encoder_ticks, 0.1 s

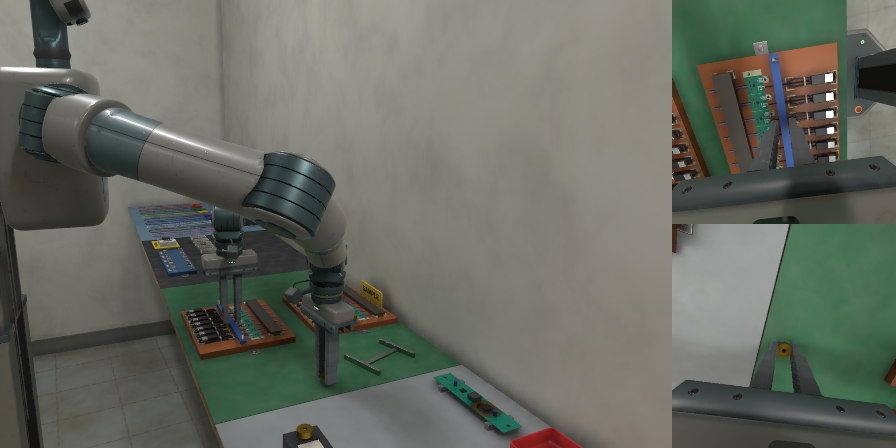R joints 77 49 -112 107 -110 62 -126, 523 -296 24, 1 0 -100, -17 99 0, 23. L joints 68 20 -106 120 -120 82 18, 396 31 42, 0 1 -100, -100 -4 0, 19. Torso joints 815. Base. Camera 153 -1203 565, 38 90 -22, 92 -39 1
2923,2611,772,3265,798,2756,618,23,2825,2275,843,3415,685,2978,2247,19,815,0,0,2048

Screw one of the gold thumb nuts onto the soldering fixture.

2956,2616,779,3309,814,2795,614,0,2846,2296,865,3421,714,2980,2244,19,815,0,0,2048
